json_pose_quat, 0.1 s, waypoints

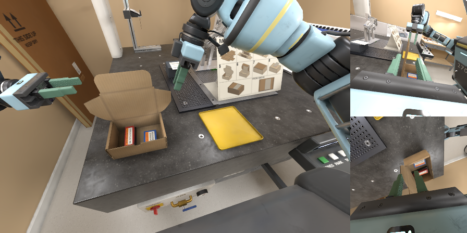R 539 -113 201, 0 31 -95, -98 19 7, 30. L 568 189 221, 0 -100 0, -100 0 0, 40. Base. Head -14 46. Camera 209 -20 398, 68 -17 -72, -25 -97 0
{"right": {"position": [0.539, -0.113, 0.201], "rotation": [0.099, -0.626, 0.763, 0.125], "gripper": 0.030}, "left": {"position": [0.568, 0.189, 0.221], "rotation": [0.499, 0.498, -0.503, 0.499], "gripper": 0.040}, "base": [0.000, 0.000, 0.000], "head": [-0.251, 0.799]}

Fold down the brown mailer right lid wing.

{"right": {"position": [0.564, -0.097, 0.198], "rotation": [0.123, -0.691, 0.701, 0.125]}, "left": {"position": [0.568, 0.173, 0.221], "rotation": [0.498, 0.497, -0.505, 0.500]}, "head": [-0.254, 0.797]}
